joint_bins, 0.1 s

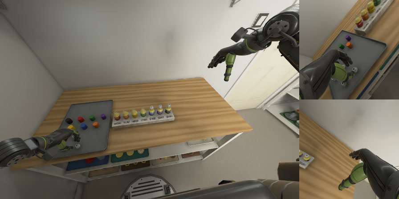R joints 99 75 -68 103 -98 86 -153, 468 -392 1120, 0 0 -100, 100 0 0, 96, tips 15 -12 123, 21 106 124, 4 106 125, -13 107 122, -28 104 102. L joints 70 94 -97 127 56 -33 28, 357 344 834, 0 1 -100, -94 34 0, 23, tips 15 -28 124, 24 -66 125, 6 -66 125, -10 -40 66, -21 -39 60. Torso joints 389. Base. Camera 101 -12 1360, 70 -11 -71, -15 -99 0

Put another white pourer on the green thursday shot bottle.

128 128 128 128 128 128 128 255 128 128 128 128 128 128 128 128 128 128 128 128 128 128 128 126 127 126 126 123 131 131 46 128 124 128 128 131 128 128 132 128 128 128 128 128 128 128 128 128 128 128
